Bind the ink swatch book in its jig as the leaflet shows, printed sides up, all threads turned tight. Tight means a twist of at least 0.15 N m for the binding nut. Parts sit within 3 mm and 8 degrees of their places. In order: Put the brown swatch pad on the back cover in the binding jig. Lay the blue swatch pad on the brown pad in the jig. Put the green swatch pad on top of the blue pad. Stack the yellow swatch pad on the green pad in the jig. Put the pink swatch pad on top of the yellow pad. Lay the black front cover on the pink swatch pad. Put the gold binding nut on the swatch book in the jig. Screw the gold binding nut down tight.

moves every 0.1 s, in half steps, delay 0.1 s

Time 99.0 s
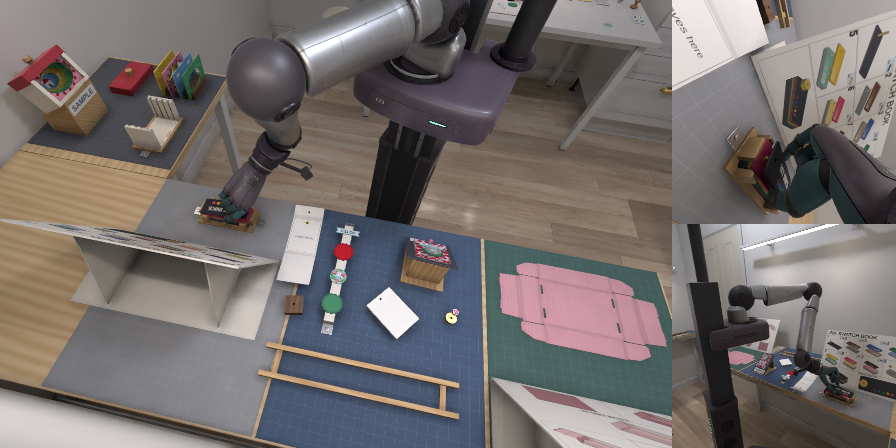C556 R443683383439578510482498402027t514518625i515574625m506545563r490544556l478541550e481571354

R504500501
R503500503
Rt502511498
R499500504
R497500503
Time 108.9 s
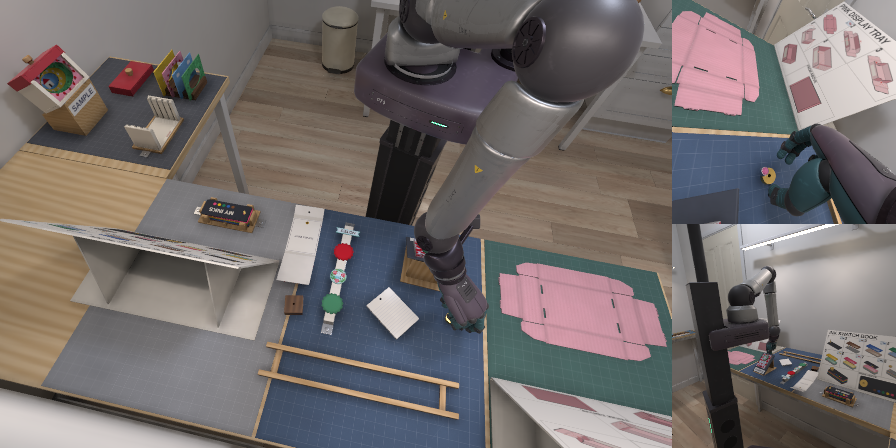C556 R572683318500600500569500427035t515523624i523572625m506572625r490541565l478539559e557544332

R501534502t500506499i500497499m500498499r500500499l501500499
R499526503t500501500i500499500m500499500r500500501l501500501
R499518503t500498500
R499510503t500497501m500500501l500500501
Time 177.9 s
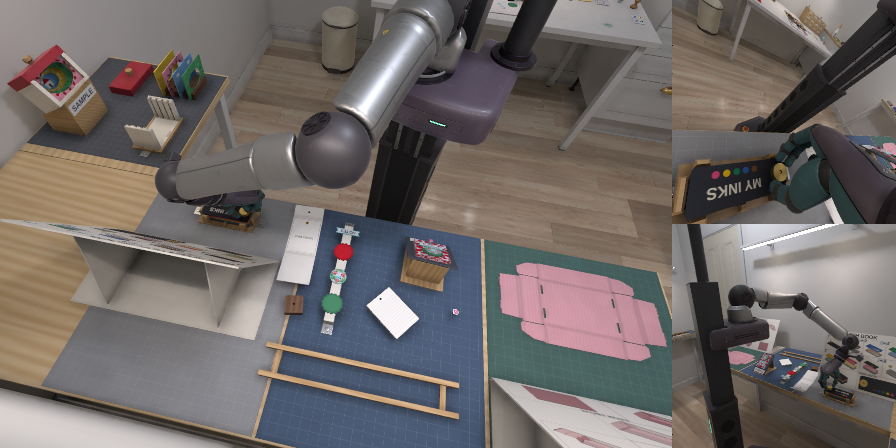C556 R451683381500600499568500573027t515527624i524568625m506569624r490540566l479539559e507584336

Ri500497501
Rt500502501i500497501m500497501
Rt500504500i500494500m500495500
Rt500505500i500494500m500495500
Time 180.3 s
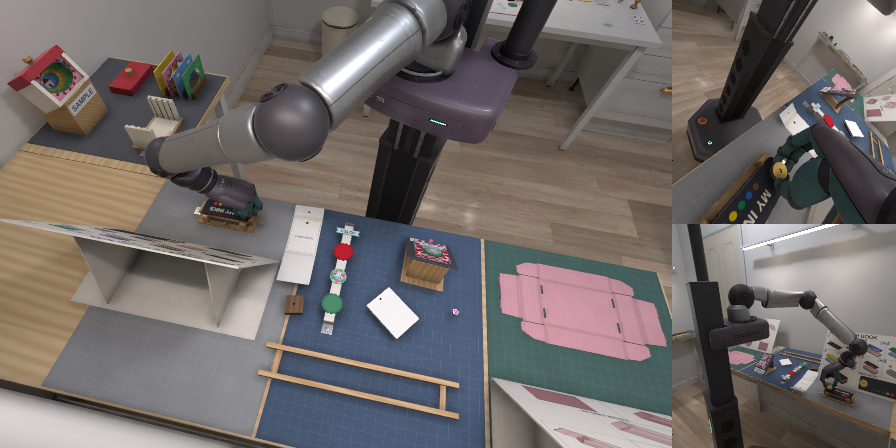C556 R451683381500600500600500507012t511533624i526561626m505558624r490543556l478541551e489581347

hold
R502500506500506500500
R502502508500516500500e492506507
R501502510500524500500t512523491i495483493m500496498
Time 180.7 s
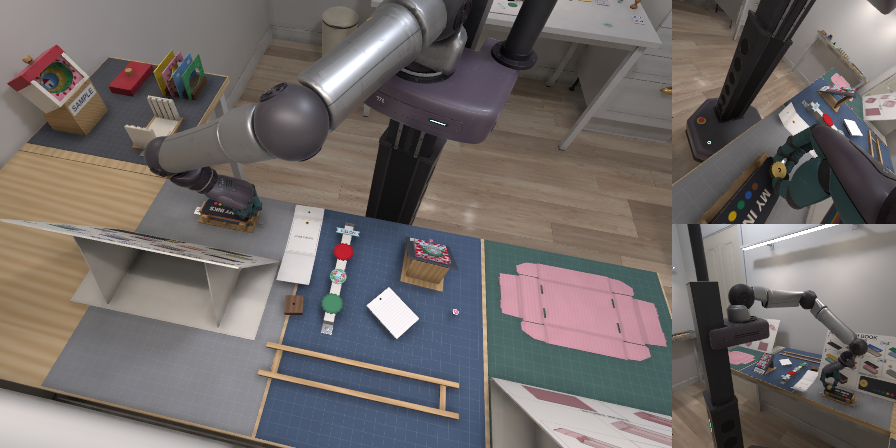C556 R451682381500600500600500504012t514533624i526562626m505557623r490543556l478541551e489581347

R501502510500528500500
R501502510500524500500
R503502510500516500500
hold
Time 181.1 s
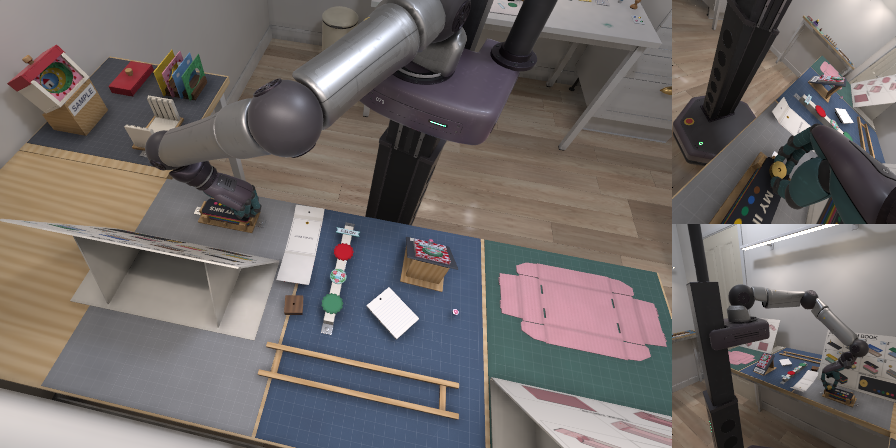C556 R451682381500600499600500491012t516532624i523563626m505557623r490543556l478541551e487581349

Rt509523491m501498499
hold
hold
R502502508t504512497i499491498m500499500
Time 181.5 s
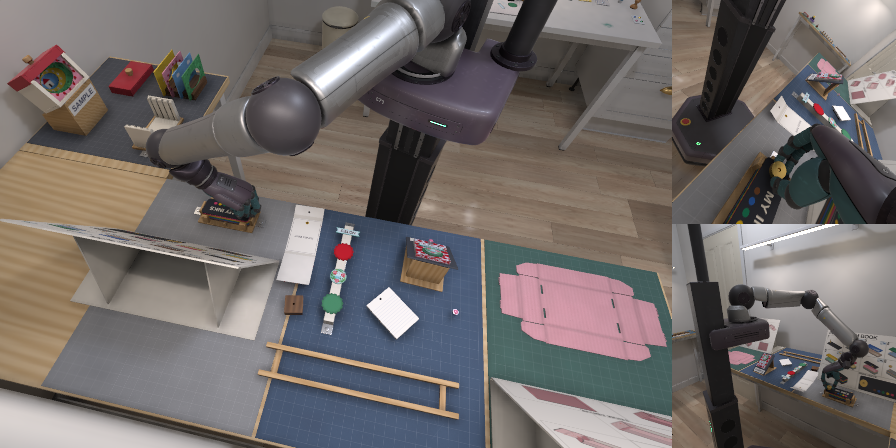C556 R451682381500600499599500490013t516532624i523563626m506557623r490543556l478541551e487580349

R501502504t499500500i500499500m499500500
Rt500498500i500502500m500502500
R501500504t501496500i499504500m500504500
R501496504500492500500t501491500i500509499m500512501r500499502l500499501
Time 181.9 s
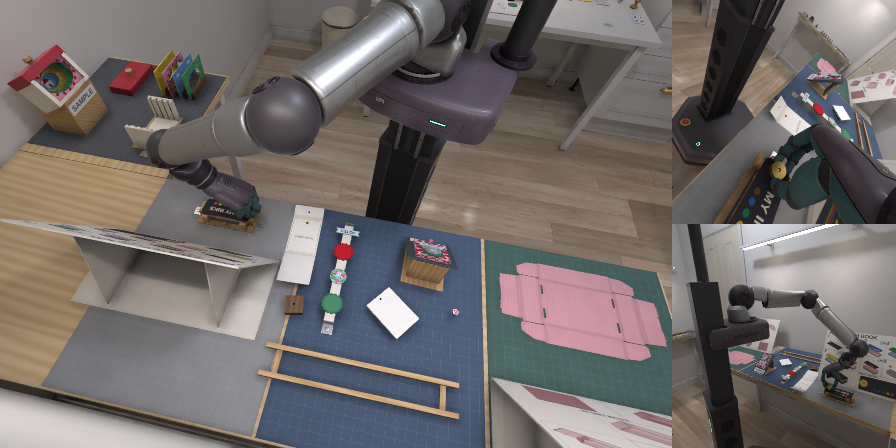C556 R451682381500600499599500489016t515531624i524564626m505558623r490543556l478541551e487580349

R501490504500484500500t500490500i500508499m501514501r501496504l501498505
R501484502500470500500t499494500i500505499m501513501r500499505l500499504
R502480499500464500500t499498500i500501500m501505501r500499503l501498504
R502484499500470500500i500499500m500500501r500501505l500499504e522500483
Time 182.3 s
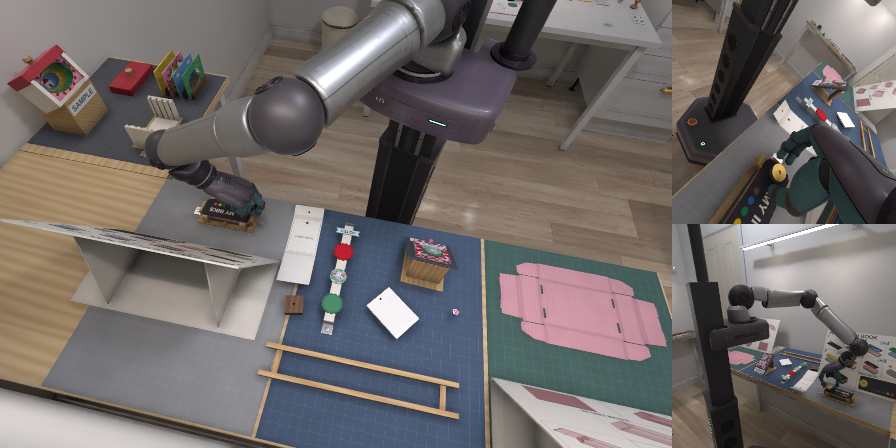C556 R451681382500600499600500502037t516521624i524572625m506574625r490541560l478540555e489580347

Rl501499504e513504489
Rl500501503
Rr500500502l501500502
R501500502
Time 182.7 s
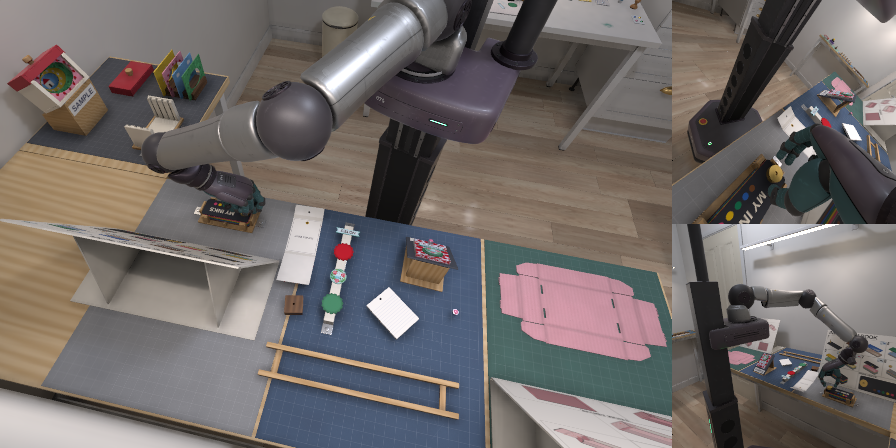C556 R451679382500600499600500510035t515522624i524571625m506572625r490541565l479539559e490580346

hold
Rr500499501
hold
Rt500497501i500505501m500496498
Rt499487502i497516502m499483487
Rt500475501i496524501m499474469
Rt500472498i495527498m500476459
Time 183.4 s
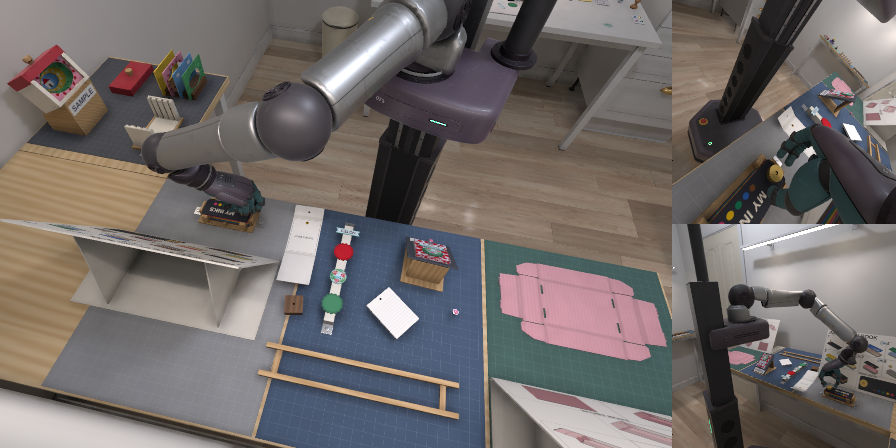C556 R451680382500600499600500510042t515514626i522582627m505561618r490540566l479539560e490580346

Rt500478496i494519496m501489467
Rt500488497m501498480
Rm501500491
Rm500500495
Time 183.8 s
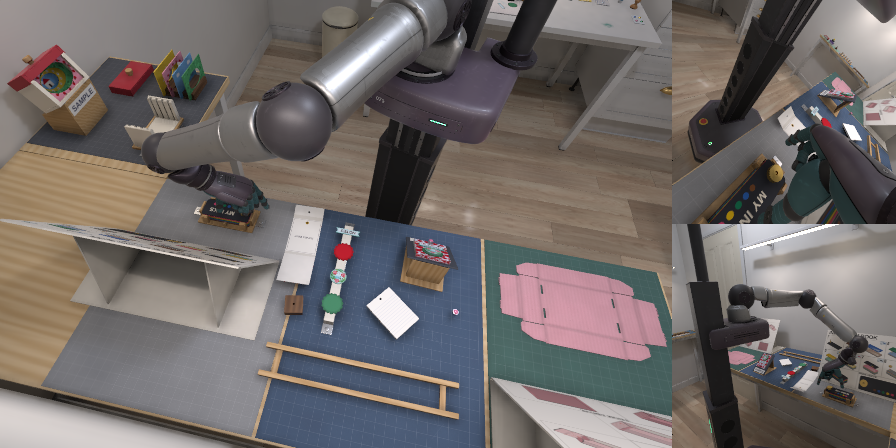C556 R451680382500600499600500510071t515488623i516604624m506544578r490540566l479539560e490580346

hold
R503498501500498500500t500512502i499485502
R503498501501494502500i499481502
R503500503503488501500t500515501
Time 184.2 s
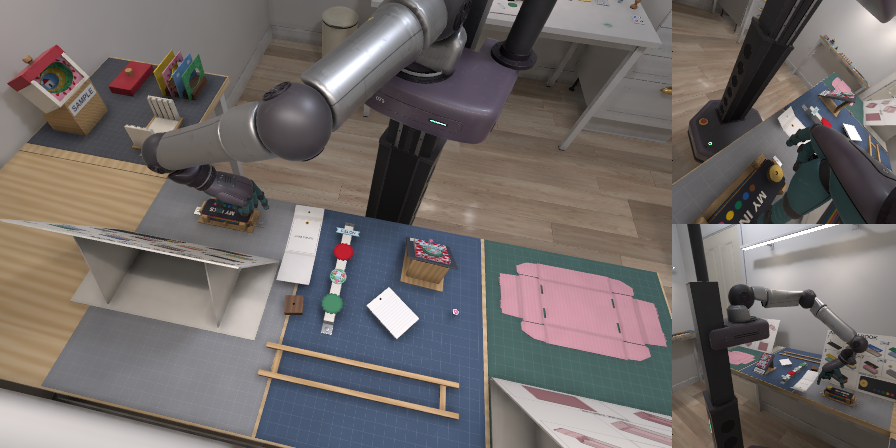C556 R451679382500600500599500511057t515496625i515593625m506544574r490540566l479539560e491580345

R501500502503478501500t500510500i500488500
R501500502500470500500t500509500i500489500
R501500502500460500500t500511500i500488500
R503500501500452500500t500510500i500489500
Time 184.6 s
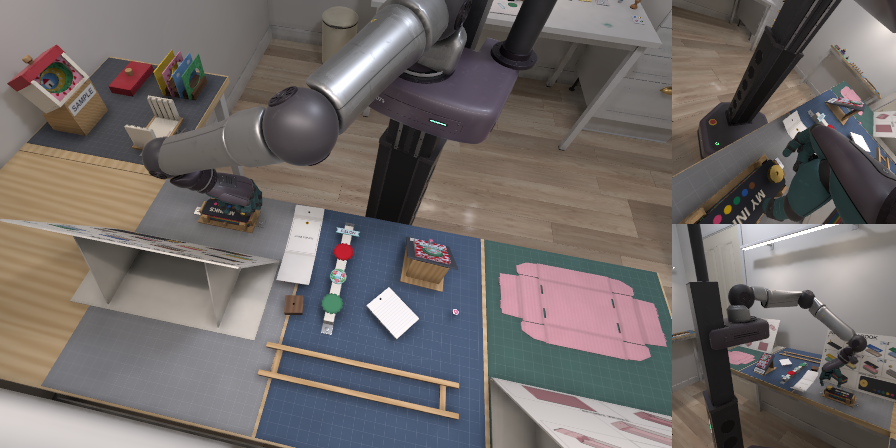C556 R451680382500600500597500526038t515508625i515578626m506544574r490540566l479539560e493581343

R503500501500446500500t500509500i500494500e545514471
R503500501500440500500t500509500i500496500
R501500502500438500500t500499500i500497500
R501498502500436500500t501509498i502487497m500500499r500500499l500501499
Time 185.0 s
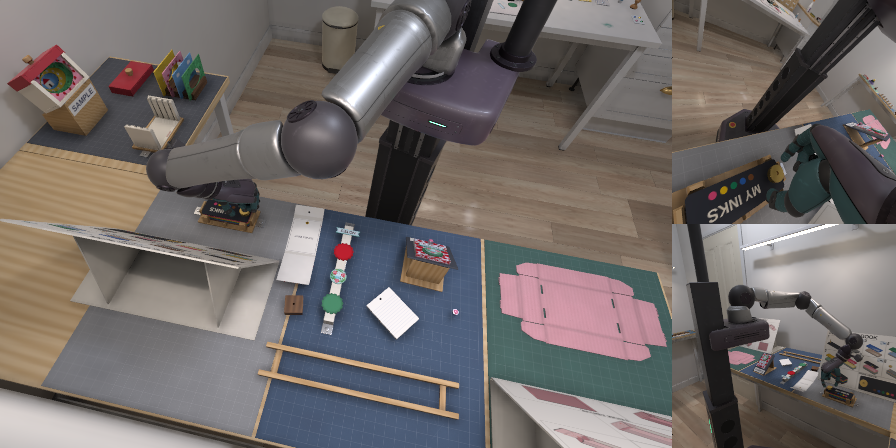C556 R451680382500600500583500555024t515518625i515572626m506543574r490540566l479539560e501583339

R501500502500436500500t500504500i500499500m501500500r499500500l500501500
R503500501502438499500t501514498i501490498m500500499r500500499l500500499
R503500501503440501500t500501500i499506501e559510475
R503500501501446502500m500500501r500500501l500500501
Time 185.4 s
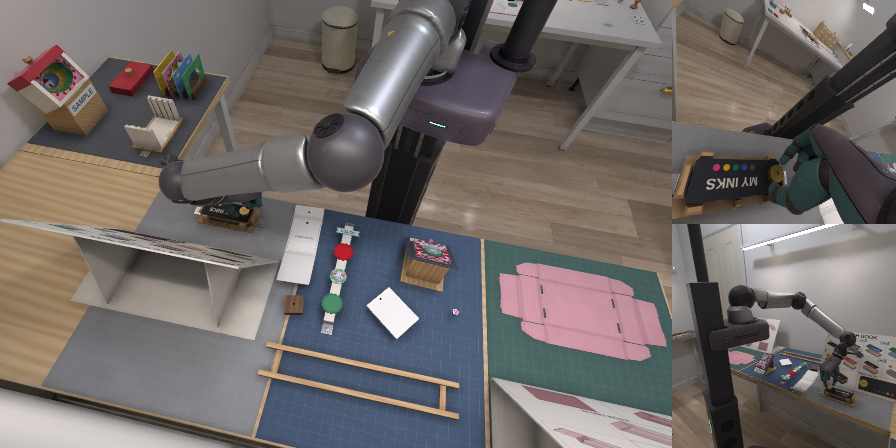C556 R451680382500600500559500581011t516527624i516564624m506543573r490540565l479539559e510583334

R501500502501452502500r500500501l500500501
R501500502500460500500
R501500502500470500500
R501500502500480500500
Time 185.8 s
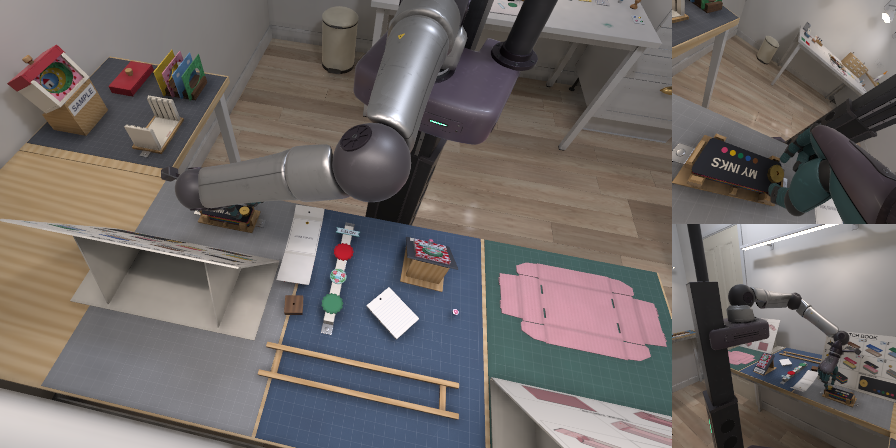C556 R451680382500600500537500593019t515523624i515570625m507543575r490540566l478539560e516583332

R501502502
R501506502
R501508502
R501508502
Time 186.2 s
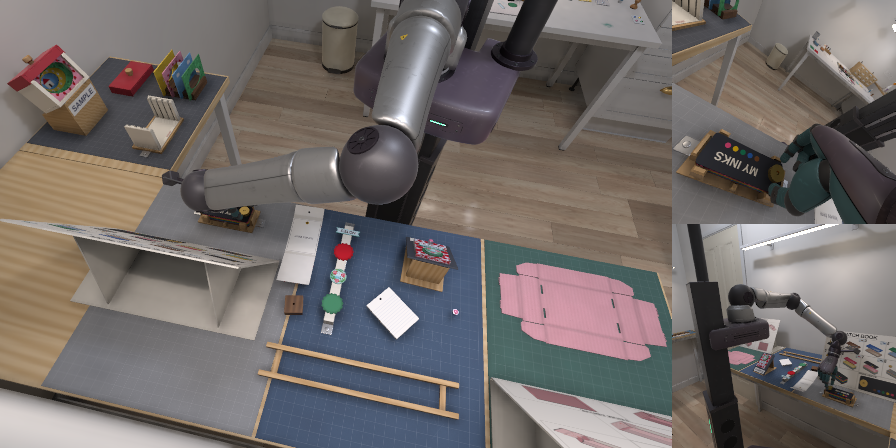C556 R451681382500600500533500594019t515523624i515570625m507543575r490540566l478539560e518584331

R501508502
R501506502
R501504502
hold
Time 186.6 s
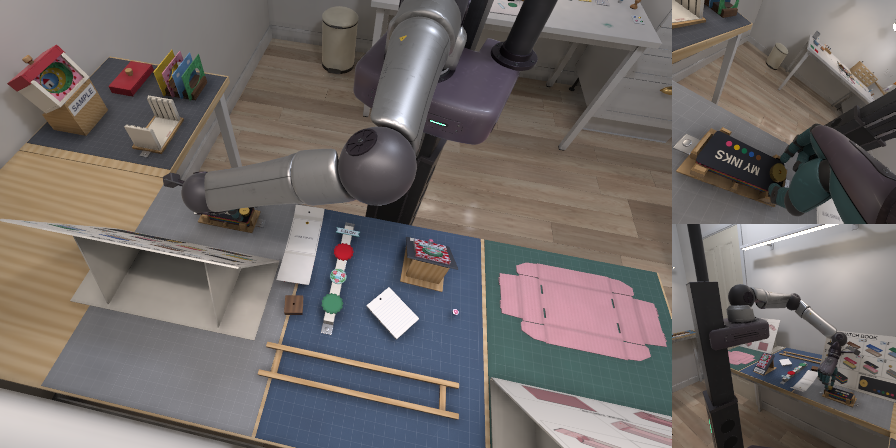C556 R451682382499600500533500594019t515523624i515570625m507543575r490540566l478539560e517584332

R501502502
hold
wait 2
Rt500504500i500496500
hold
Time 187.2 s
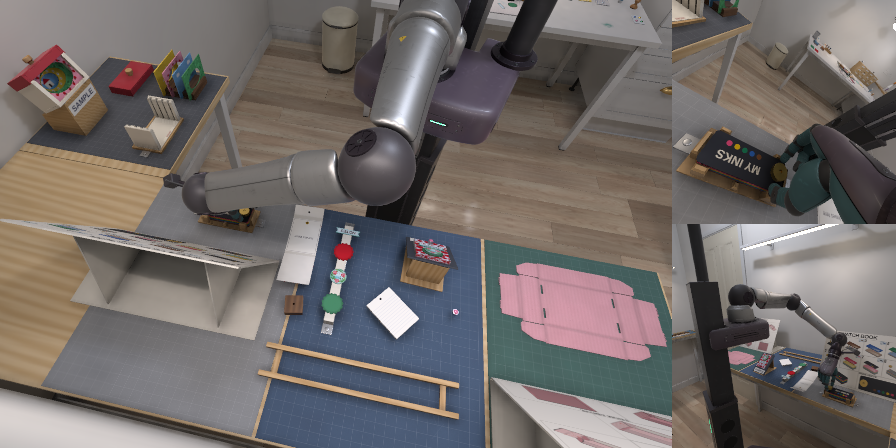C556 R451682382499600500533500594019t515523624i515570625m507543575r490540566l478539560e517585332

Rt500504500i500496500
Rt500503500i500496500
Rt500503500i500496500
Rt499503500i500496500
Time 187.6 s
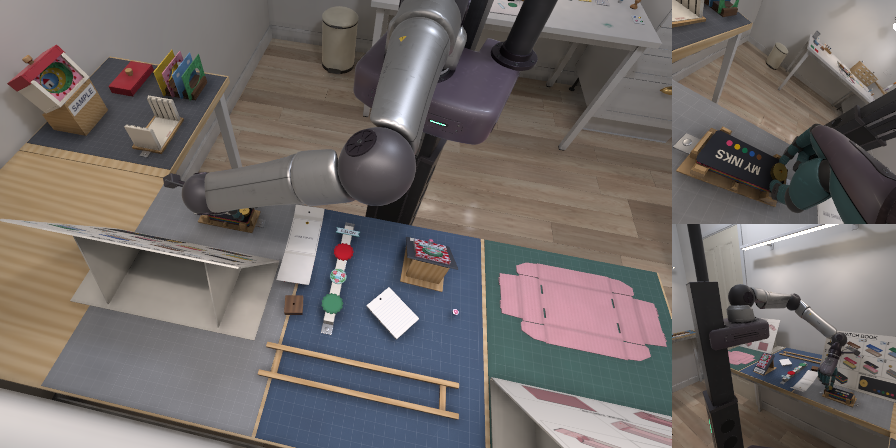C556 R451682382499600500533500594011t516528624i515565625m507543575r490540566l478539560e517585332

Rt500503500i499500500
Ri500496499m500500499
Rt501509498i502490497m500500497r500500498l501500498
Rt501515496i503483495r500500497
Rt501515495i503484495m500500497l501500497
Rt501516495i502483495m500500497r500500497l501500497
Rm500500497r500500497
